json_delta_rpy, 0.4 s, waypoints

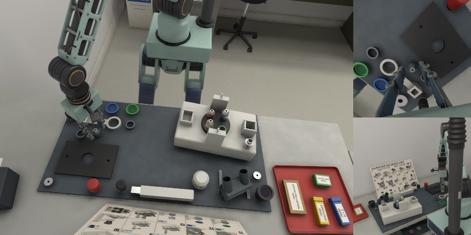R 469 -232 60, 0 0 -100, 88 -48 0, 42. Base. Camera 862 56 767, -56 -1 -83, -9 99 5

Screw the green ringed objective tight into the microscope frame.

{"arm": {"position": {"x": 0.1, "y": 0.0, "z": -4.2}, "rotation": {"roll": -0.1, "pitch": -0.1, "yaw": 0.0}, "grip": 0.14}}
